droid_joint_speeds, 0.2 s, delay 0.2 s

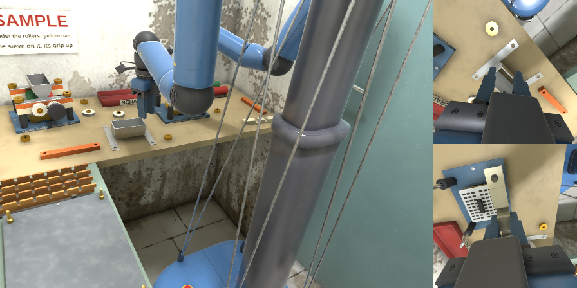R joints -30 14 90 0 -105 119, 463 5 141, -1 0 -100, -100 -1 1, 21. L joints -2 -10 112 0 -102 -144, 371 208 103, 0 0 -100, -57 82 0, 34. Torso joints 797. Base. Camera -526 539 572, 70 -49 -51, -51 -85 12

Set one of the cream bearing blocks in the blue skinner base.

[0.00, 0.01, -0.01, 0.00, 0.00, 0.00, 1.00, 0.00, 0.00, -0.01, 0.00, 0.00, 0.00, 0.64, 0.000, 0.000, 0.000, 0.00]
